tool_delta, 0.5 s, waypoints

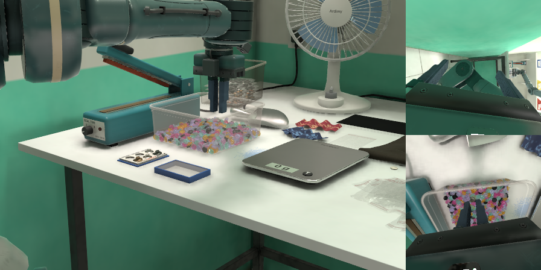R 35 311 1307, -1 100 -4, 83 -1 -55, 13. L -747 613 655, 27 18 94, 41 -91 6, 110. Base. Camera 1125, 0 28 96, 100 0 0

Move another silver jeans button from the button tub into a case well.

R499499513485480433499 L500500500 B500500500
